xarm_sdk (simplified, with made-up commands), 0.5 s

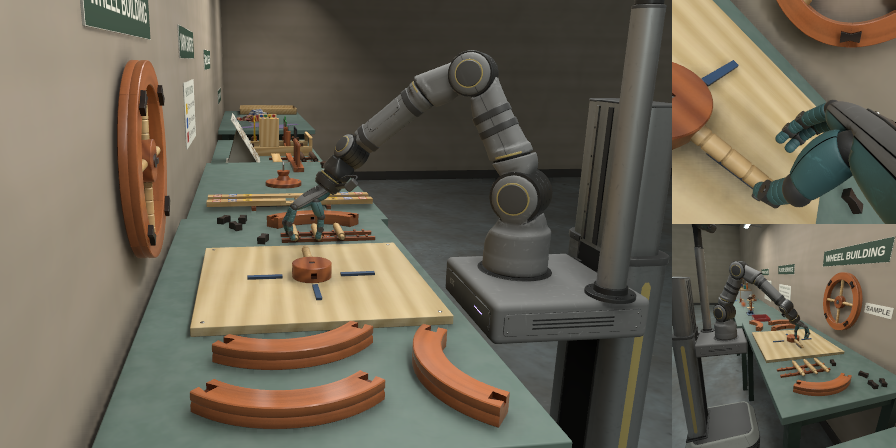R 482 -186 79, 0 4 -100, 100 -3 0, 44, tips 12 11 105, 18 68 106, 3 67 105. Base. Camera 600 1163 463, -13 -96 -26, -99 13 1
arm.set_servo_cartesian([481.9, -186.2, 79.2, 180.0, -2.1, 88.0])
arm.set_gripper_position(469)
arm.move_thumb(12.2, 10.5, 104.6)
arm.move_index(18.2, 67.8, 105.8)
arm.move_middle(3.4, 67.4, 105.2)
base.move(0.0, 0.0, 0.0)

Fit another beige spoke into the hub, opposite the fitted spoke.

arm.set_servo_cartesian([488.1, -328.4, 91.9, 179.8, -1.2, 89.2])
arm.set_gripper_position(478)
arm.move_thumb(12.3, 10.1, 104.5)
arm.move_index(18.2, 68.2, 105.8)
arm.move_middle(3.4, 67.8, 105.2)
base.move(0.1, 0.1, 0.0)
